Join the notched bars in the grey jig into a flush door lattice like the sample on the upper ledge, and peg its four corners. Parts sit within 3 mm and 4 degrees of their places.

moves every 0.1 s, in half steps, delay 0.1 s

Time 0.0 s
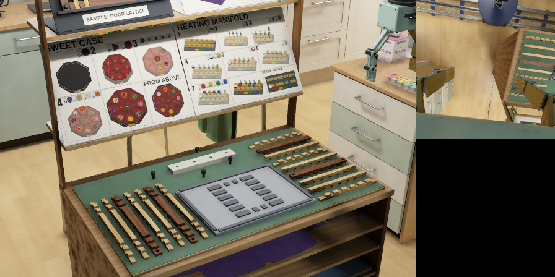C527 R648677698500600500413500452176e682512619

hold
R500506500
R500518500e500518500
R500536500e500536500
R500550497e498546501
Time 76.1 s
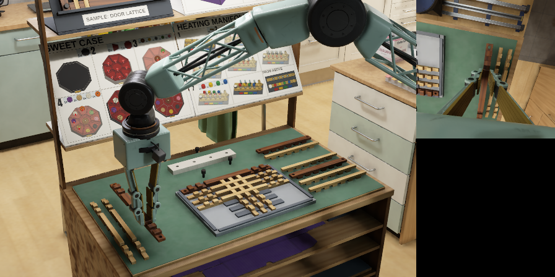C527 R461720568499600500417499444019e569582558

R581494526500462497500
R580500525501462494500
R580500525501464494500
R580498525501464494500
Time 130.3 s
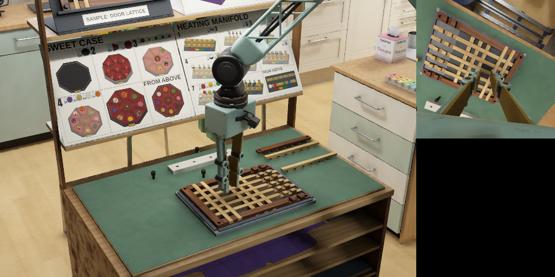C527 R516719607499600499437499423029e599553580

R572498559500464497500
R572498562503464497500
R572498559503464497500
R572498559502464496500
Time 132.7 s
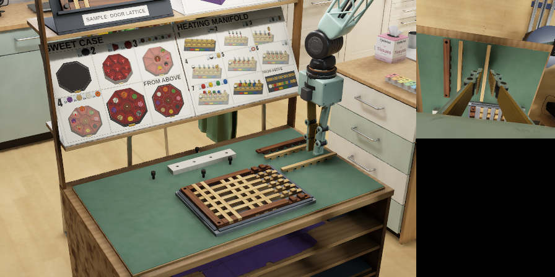C527 R583723663500600500548500412023e634543614

hold
R500522500
R500540500
R500542500
R500524500
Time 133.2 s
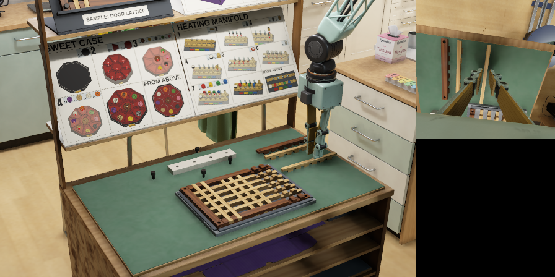C527 R583728663500600499548499412023e630546617

R500510500
hold
hold
R500500500500500500478
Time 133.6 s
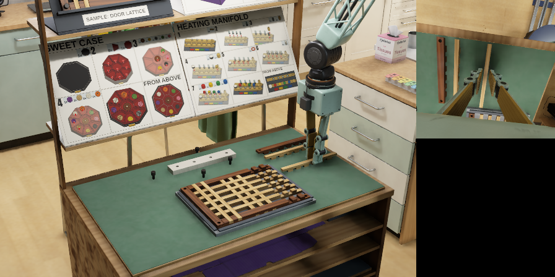C527 R583730663500600500548500412023e630547618

hold
hold
hold
hold
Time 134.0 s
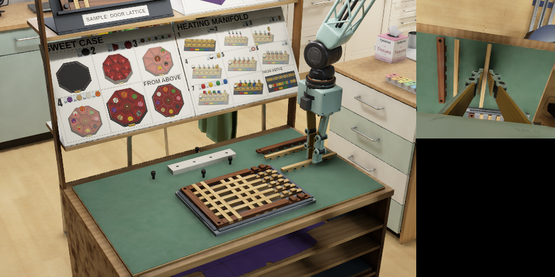C527 R583730663500600500548500412012e630547618

hold
hold
hold
R497460497
R495424494500506500500
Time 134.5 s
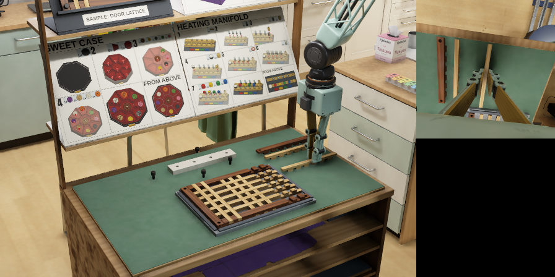C527 R583730663500600499548499412011e631546616

R486428480500518500500
R473468470500530500500
R467492463499536498500
R467498460499538498500
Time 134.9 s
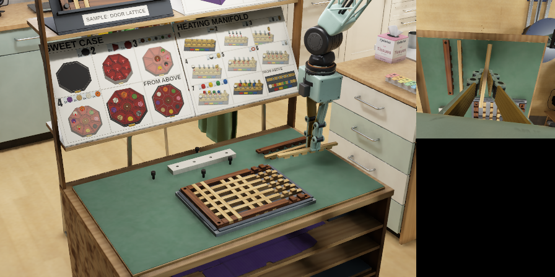C527 R579718658500600500534501406011e633540608

R468502461498538501500
R468502461498536501500
R470500460498536501500
R468500461498538501500
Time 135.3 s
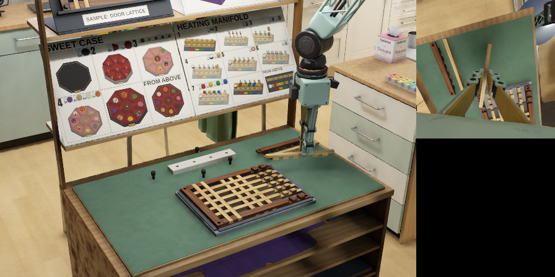C527 R572718650500600501506501400011e629541604

R468500461498538501500
R468500461498536501500
R468502461498536501500
R469500463498536501500
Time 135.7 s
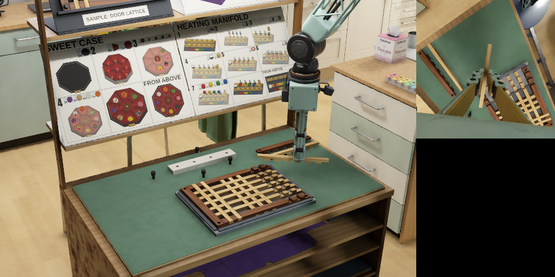C527 R566718642501600501479501402011e625541599

R468500461498536501500
R468500461498538501500
R468500461498538501500
R467500463498536501500
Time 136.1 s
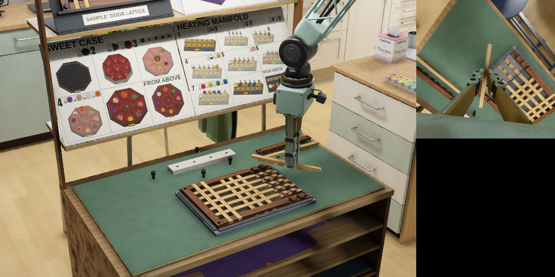C527 R559718634501600501452501412011e621541595

R467500463498536501500
R468500461498536501500
R470500460498536501500
R469502463500536503500
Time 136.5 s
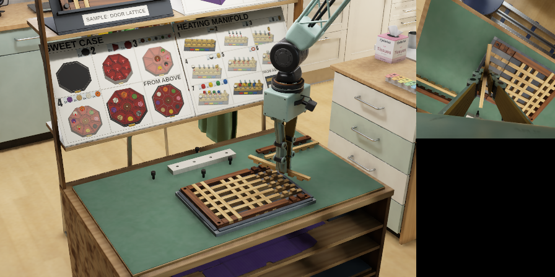C527 R552718625501600500430501428011e617542590

R469504463498536501500
R472504466498534501500
R480514475498524501500
R489522486498512501500
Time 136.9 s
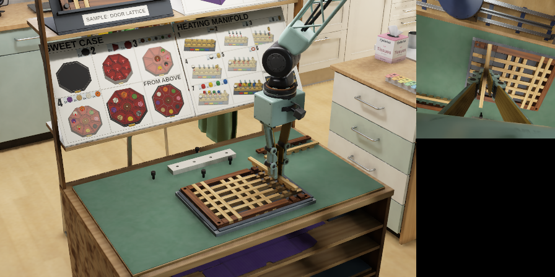C527 R546719618501600501414501449011e613544586

R495520497
R499508498
hold
R500500500
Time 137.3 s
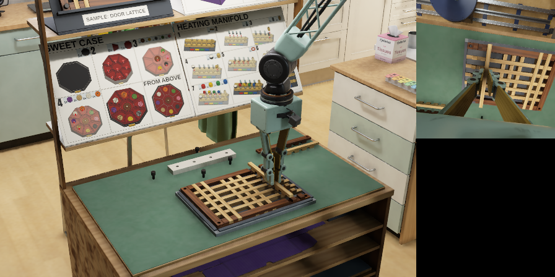C527 R545722617500600500413500451011e612545587

hold
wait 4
R500504500
R501508502
R501512502
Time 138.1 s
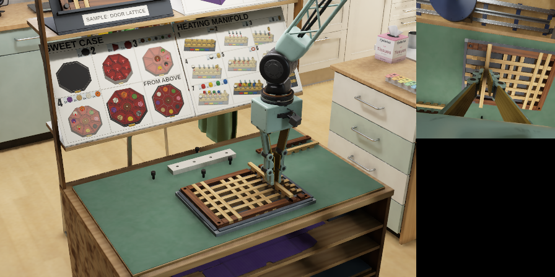C527 R545723617500600500413500451011e611545587

R500512500
R500514500
R500514500
R500510500
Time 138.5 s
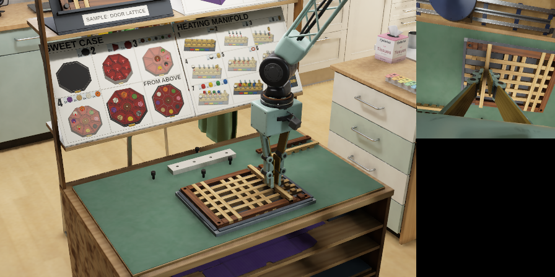C527 R545726617500600500413500451011e610547588

hold
hold
R500502500500500500511
hold
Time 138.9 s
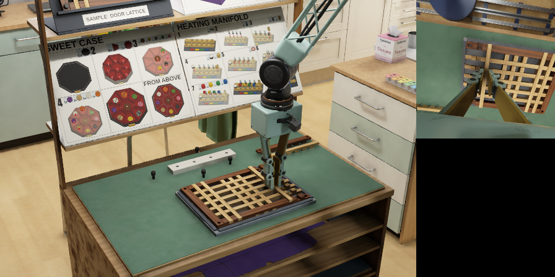C527 R545726617500600500413500451011e610547588

hold
hold
hold
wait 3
R506476513500492500500
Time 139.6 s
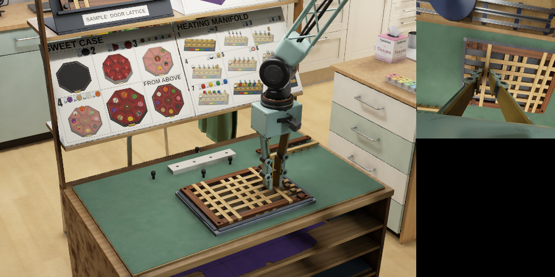C527 R545726617500600500413500451022e610547588

R512452527500482500500
R520456543500472500500
R521484553500464500500
R523500559499460498500
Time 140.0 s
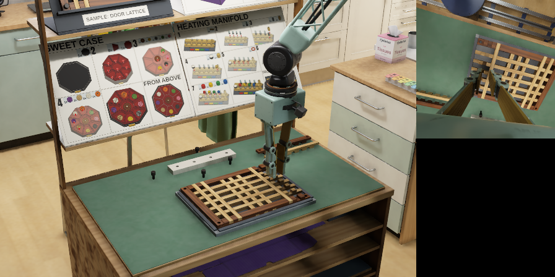C527 R548719625499600500424500435023e616543591

R524498558502460499500
R524498558502462499500
R523500556502462499500
R523500559502460499500
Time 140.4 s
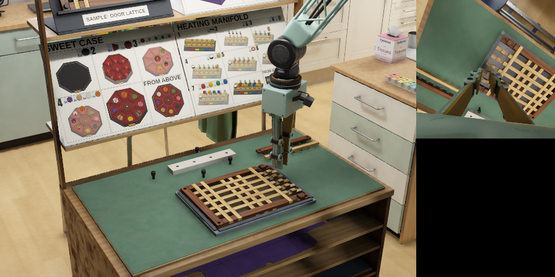C527 R553719637500600499446499416023e619544598

R523498559503460500500
R524498558503462500500
R524498558502462499500
R524498558502462499500
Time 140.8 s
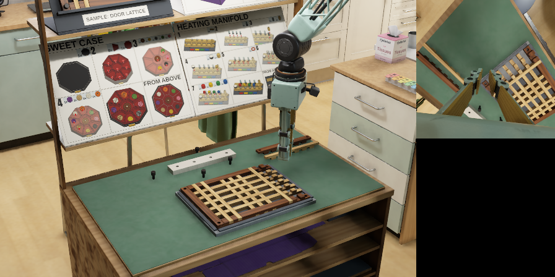C527 R558718650500600499472499404023e622545605

R524498558503460500500
R524498558503460500500
R523500559502462499500
R523500559502462499500
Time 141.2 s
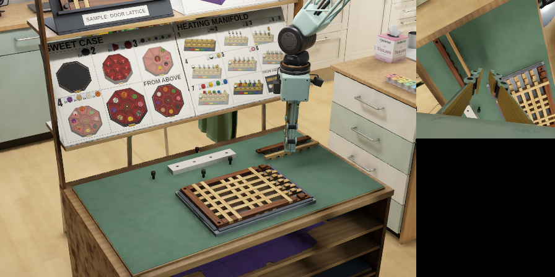C527 R563718662500600499502499400023e625546612

R523498556503462500500
R524498558503462500500
R524500558503462500500
R523504559502462499500
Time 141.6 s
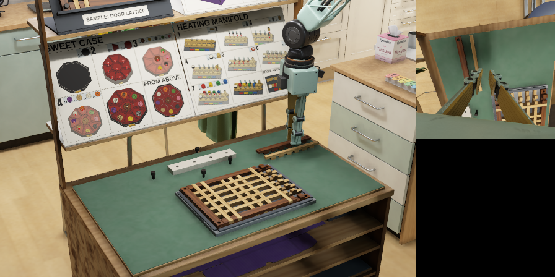C527 R568718675499600499530499405023e628548618

R521506553502464499500
R515520537502474499500
R508530519503488500500
R504524507504496499500
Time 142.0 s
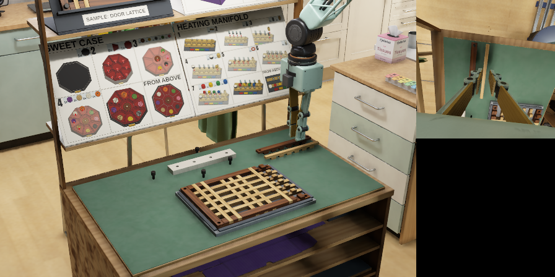C527 R572721683500600499548499412023e629552625

hold
R499500498
hold
R500502500
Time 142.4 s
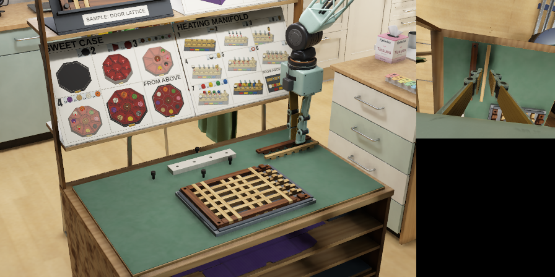C527 R572723683500600500549500413023e628552624

hold
hold
hold
R500520500
R501538502
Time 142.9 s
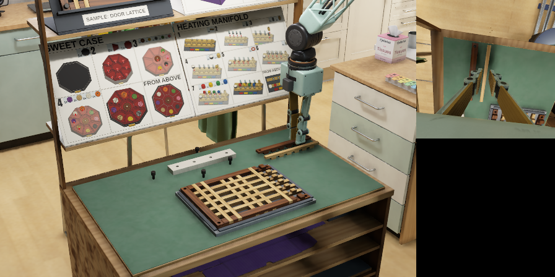C527 R572724683500600500549500413023e627553625

R501540502
R500524500
R500510500
hold
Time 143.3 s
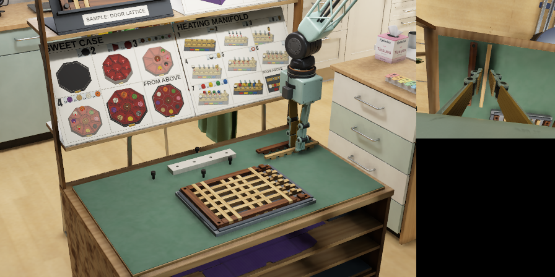C527 R572730683501600500548500413023e625556627

hold
R500500500500500500478
hold
hold
hold
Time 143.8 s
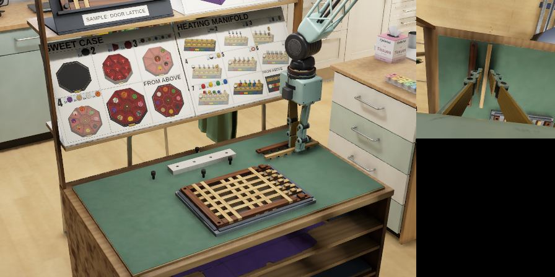C527 R572730683501600500548500413018e625556628

hold
hold
hold
hold
R499460496500502500500
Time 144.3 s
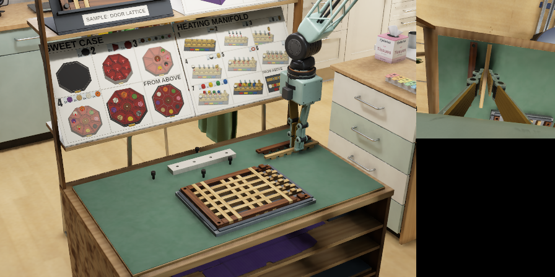C527 R572730683500600500549500413011e625556628

R498424491500506500500
R493426472500518500500
R486468457500530500500
R481494448499536498500
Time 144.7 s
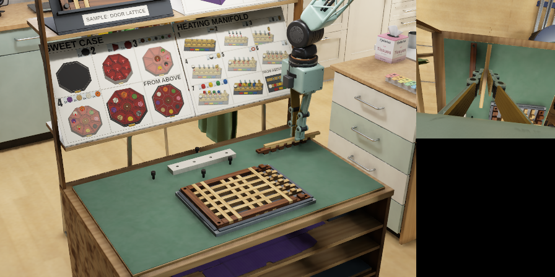C527 R571718680500600501540501408011e629549620

R482496447499538498500
R482500447497538500500
R482500447498536501500
R482500447498536501500
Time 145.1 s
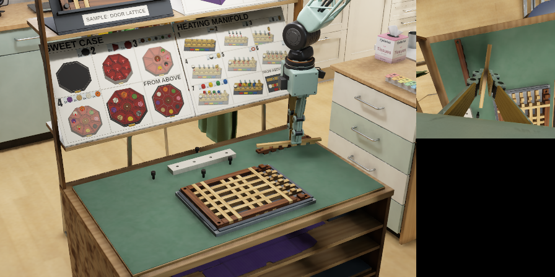C527 R567718668501600501513501401011e627546613

R482500447497538500500
R482502447497538500500
R482500447498536501500
R484500449498536501500
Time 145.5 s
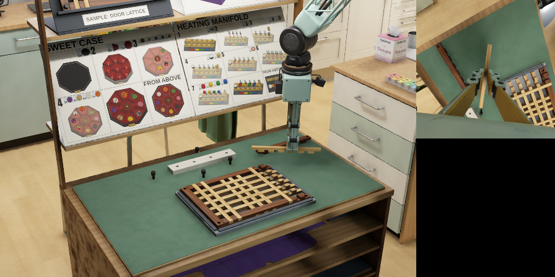C527 R563718657501600501485501401011e624545607

R482500447498536501500
R482500447497536500500
R482500447497536500500
R484502449497538500500
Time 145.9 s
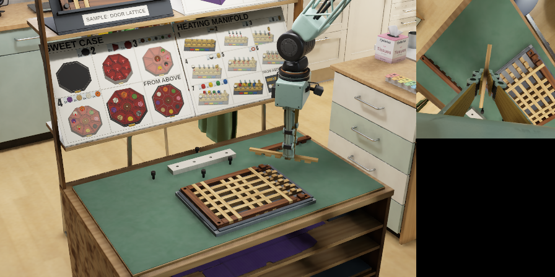C527 R560718646501600501459501409011e622543601

R482502447498538501500
R482500447498536501500
R482500447498536501500
R484500449497536500500
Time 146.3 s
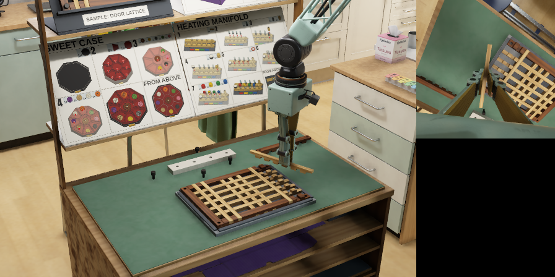C527 R556718635501600501435501424011e620542595

R484500449497536500500
R482502450498536501500
R485504453498534501500
R489514468498524501500
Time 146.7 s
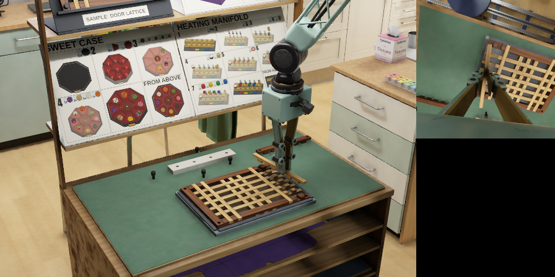C527 R552719624501600501417501444011e617542589

R493522482498512501500
R498520494
R500508497
R500502500498500501500
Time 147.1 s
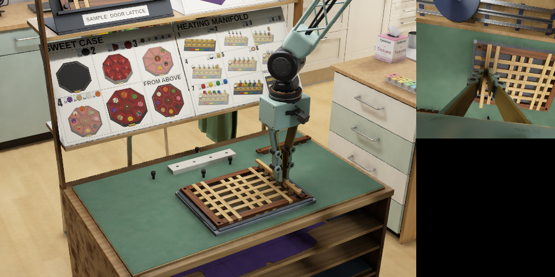C527 R551722620501600500413501451011e615543589

hold
hold
hold
hold
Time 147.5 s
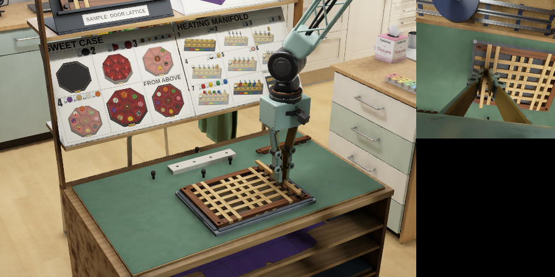C527 R551722620500600500413500451011e615544589

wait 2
R500504500
R502506499
R502510499
R500512500
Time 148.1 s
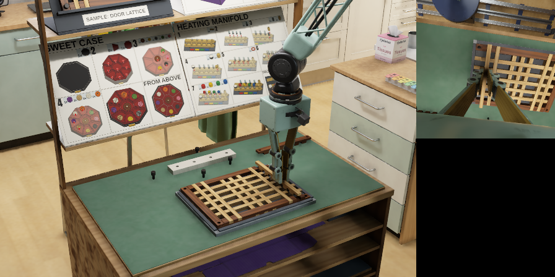C527 R551724620500600500413500451011e614544590

R500516500
R500514500
R500508500
hold
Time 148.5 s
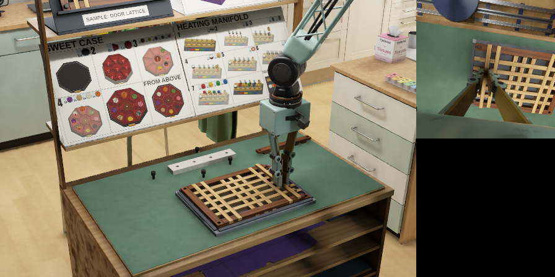C527 R551726620500600500413500451011e613545590

hold
R500502500500500500511
hold
hold
hold
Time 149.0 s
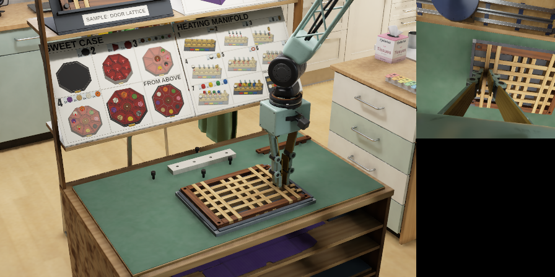C527 R551726620500600500413500451022e613545590

hold
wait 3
R504476515500492500500
R507452531500482500500
R511454548500472500500
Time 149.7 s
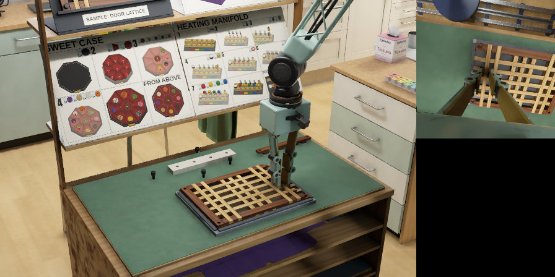C527 R552723622500600500415500448023e617543590

R512484558500464500500
R511500564499460498500
R514498564500460500508
R512498565502462499500
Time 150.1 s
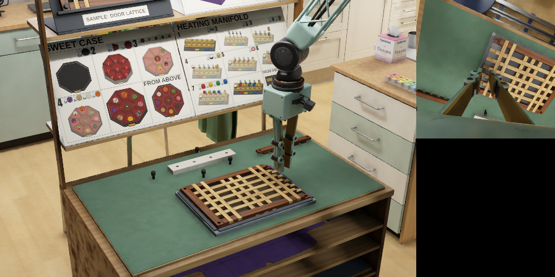C527 R554719634500600499431499427023e620543597

R515500565503462500500
R514500564503460500500
R514498564503460500500
R511498564502462499500
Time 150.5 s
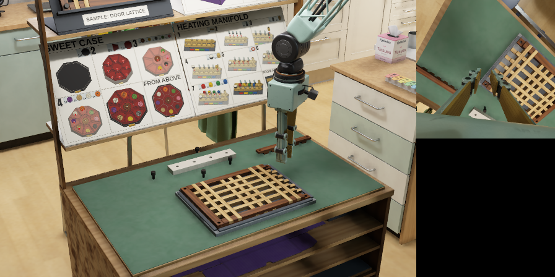C527 R557718648500600499456499410031e622545605

R512498565503462500500
R514498564503462500500
R515498563503462500500
R512500565503460500500
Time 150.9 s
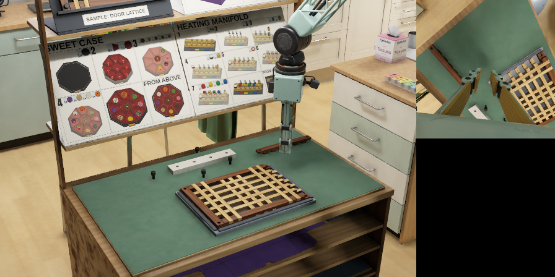C527 R560718662500600499483499401031e623548612

R514498564503460500500
R514498564503462500500
R514498564503462500500
R512500565503462500500
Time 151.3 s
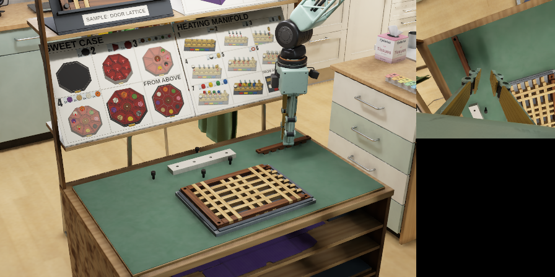C527 R563717675499600499512499401031e625551620

R514500564502462499500
R514502564502462499500
R513508559503464500500
R509522542503476500500
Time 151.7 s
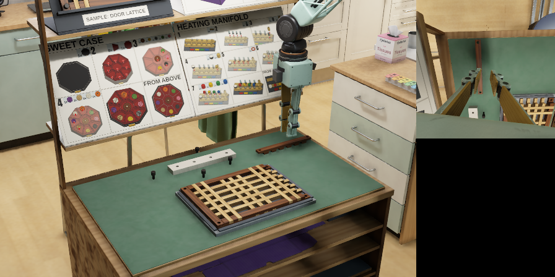C527 R565718689500600499540499409031e627555627

R505528522503488500500
R501524507
R500510500503498500500
hold
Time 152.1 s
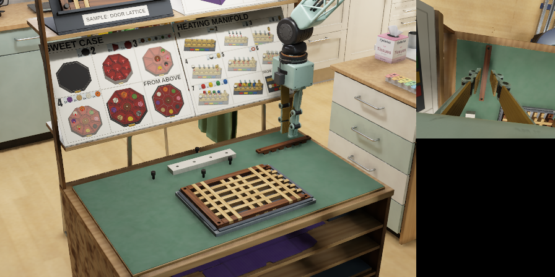C527 R566722693500600499548499412031e625558630

R500500500
hold
hold
hold
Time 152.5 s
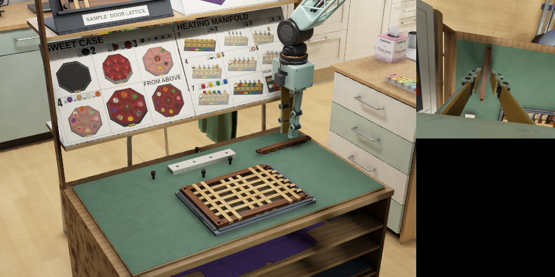C527 R566722693500600500549500413030e626558630

R500520500
R500538500
R498542501
R500526500
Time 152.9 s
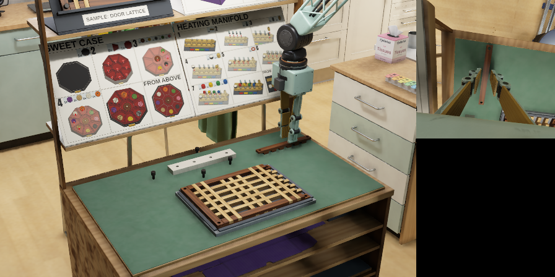C527 R566729693500600499549499413030e623561632

hold
hold
hold
R500500500500500500470
